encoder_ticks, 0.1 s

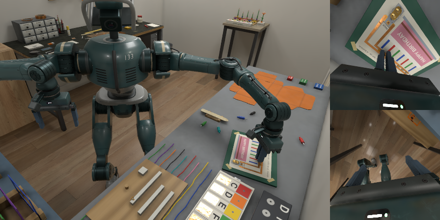R joints 106 55 -88 122 -74 98 -112, 363 -204 132, 0 0 -100, 0 -100 0, 110. L joints 99 61 -107 56 100 -83 -97, 519 537 28, 3 -2 -100, -100 3 -4, 6. Torso joints 265. Base. Camera 1031 80 635, -81 13 -57, 14 99 3
3255,2675,1046,3438,1205,3160,777,110,3173,2742,833,2687,3184,1104,939,6,265,0,0,2048

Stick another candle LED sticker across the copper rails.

3255,2676,1046,3438,1205,3160,777,110,3179,2766,844,2719,3177,1133,946,8,265,0,0,2048
